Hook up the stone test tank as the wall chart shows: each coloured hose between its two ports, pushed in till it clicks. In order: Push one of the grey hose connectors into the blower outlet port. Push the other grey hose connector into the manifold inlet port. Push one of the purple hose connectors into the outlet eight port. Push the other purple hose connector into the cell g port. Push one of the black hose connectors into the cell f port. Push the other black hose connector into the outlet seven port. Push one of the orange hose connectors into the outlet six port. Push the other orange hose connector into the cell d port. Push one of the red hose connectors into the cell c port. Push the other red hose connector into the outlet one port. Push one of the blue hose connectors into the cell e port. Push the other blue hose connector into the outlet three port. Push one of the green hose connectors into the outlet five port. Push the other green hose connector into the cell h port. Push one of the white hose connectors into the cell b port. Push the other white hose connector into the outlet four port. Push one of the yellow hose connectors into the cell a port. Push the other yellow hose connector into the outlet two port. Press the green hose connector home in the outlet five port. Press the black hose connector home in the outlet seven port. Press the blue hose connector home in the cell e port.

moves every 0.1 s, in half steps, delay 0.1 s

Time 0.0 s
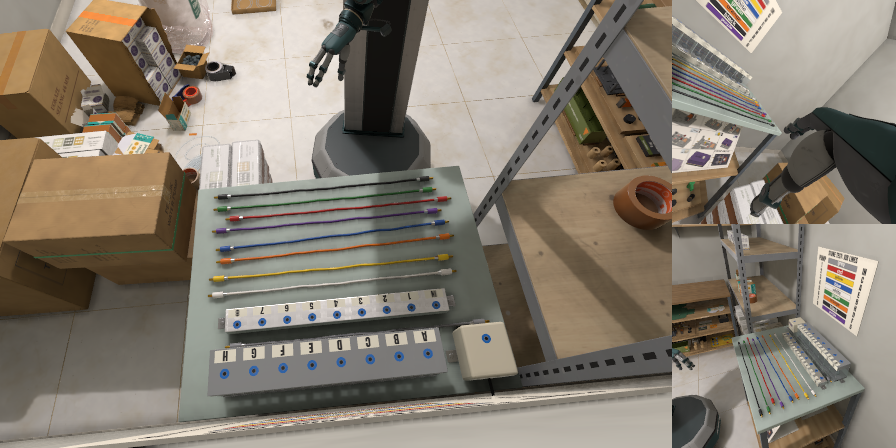C564 R487680445473588460443452433096t515488623i521606624m504606625e476584438

hold
Rm500498500
Ri498500500m500481499
Ri496500500m500456485
Ri495500500m501445462
Rm502459456
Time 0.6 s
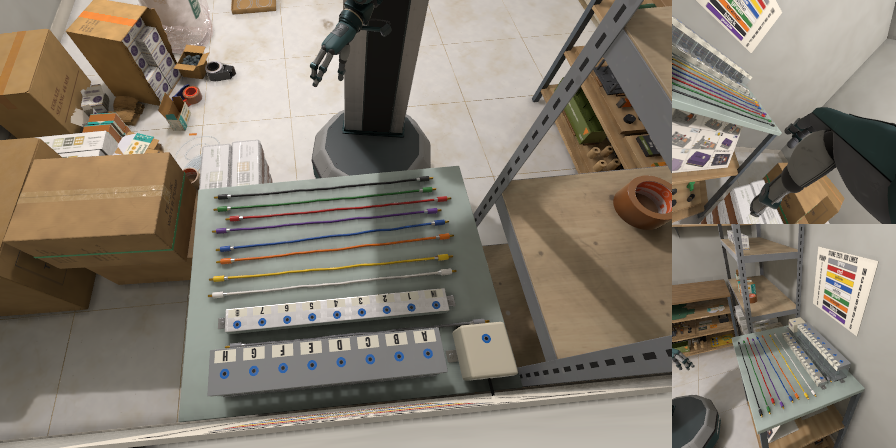C564 R487680445473588460443452433086t515488623i518605624m504572617e476584438

Ri498500500m502482469
Rm501496487
Rm500499494
Rt500501500i499499500m500500495
